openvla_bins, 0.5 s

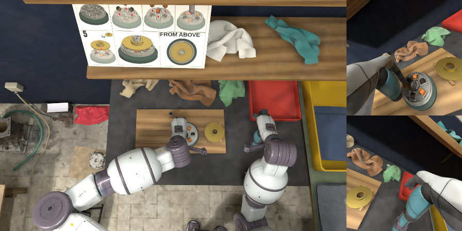R 352 67 1060, 0 26 97, 19 -95 25, 119, tips 21 -14 152, 30 130 154, 6 130 155. L 33 79 1147, 0 25 97, 7 96 -25, 1, tips 21 -42 153, 24 -72 155, 9 -56 79. Base. Camera 1209, 0 -26 -97

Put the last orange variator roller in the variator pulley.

128 128 128 128 128 128 255 128 128 128 128 128 128 128 128 128 126 130 132 128 128 128 0 128 128 128 128 128 128 128 128 128 128 128 128
